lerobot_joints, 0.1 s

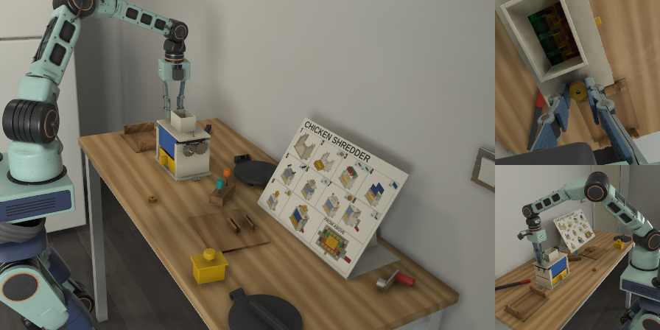R joints -52 40 -40 81 26 69 106, 529 251 170, -1 -1 -100, -99 11 1, 25. Torso joints 380. Base. Camera -182 -1383 827, 48 77 -43, 86 -50 7
{"j1.pos": -52.0, "j2.pos": 40.4, "j3.pos": -39.9, "j4.pos": 81.2, "j5.pos": 26.2, "j6.pos": 68.7, "j7.pos": 105.6, "grip.pos": 18, "t1.pos": 380.4, "forward.pos": 0.0, "left.pos": 0.0, "turn_left.pos": 0.0}

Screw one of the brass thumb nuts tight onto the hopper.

{"j1.pos": -52.4, "j2.pos": 40.3, "j3.pos": -40.2, "j4.pos": 81.5, "j5.pos": 26.4, "j6.pos": 68.2, "j7.pos": 106.5, "grip.pos": 0, "t1.pos": 380.4, "forward.pos": 0.1, "left.pos": 0.0, "turn_left.pos": 0.0}
